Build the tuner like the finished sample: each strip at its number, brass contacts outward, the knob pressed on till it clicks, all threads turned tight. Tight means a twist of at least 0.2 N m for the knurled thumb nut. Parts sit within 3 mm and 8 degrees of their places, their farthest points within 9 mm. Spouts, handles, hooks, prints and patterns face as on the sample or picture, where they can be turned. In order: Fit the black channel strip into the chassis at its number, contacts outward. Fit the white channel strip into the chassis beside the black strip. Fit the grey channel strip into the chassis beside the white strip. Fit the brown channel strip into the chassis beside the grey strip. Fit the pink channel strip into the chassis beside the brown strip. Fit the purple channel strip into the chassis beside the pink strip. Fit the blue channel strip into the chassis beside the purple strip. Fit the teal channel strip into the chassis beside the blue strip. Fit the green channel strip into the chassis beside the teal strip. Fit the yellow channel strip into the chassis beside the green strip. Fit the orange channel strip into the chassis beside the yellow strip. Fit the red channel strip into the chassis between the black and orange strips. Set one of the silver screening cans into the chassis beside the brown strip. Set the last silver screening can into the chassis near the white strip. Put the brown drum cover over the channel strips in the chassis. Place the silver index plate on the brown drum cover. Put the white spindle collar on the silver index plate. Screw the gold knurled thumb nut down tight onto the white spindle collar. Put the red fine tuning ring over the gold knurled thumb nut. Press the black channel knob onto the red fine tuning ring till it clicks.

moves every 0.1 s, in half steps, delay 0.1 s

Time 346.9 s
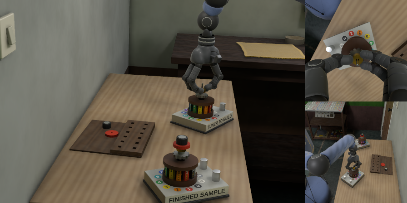C520 R548651694500600500409500458015t500482658i515518660m485521661e595532786

hold
hold
Rt500513493i500489493m500484492
Rt500505498i500496498m500494498
Rt500499500i500501500m500501500
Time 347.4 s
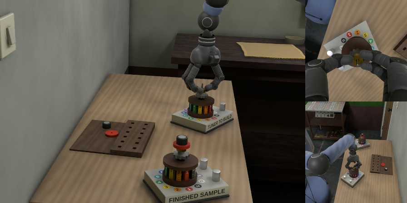C520 R548651694500600501406500467015t500482658i515517660m485521661e595531786

Rt500498500i500502500m500502500
Rt500497500i500503500m500503500
R500498502500502500500i500503500
Rt500498500
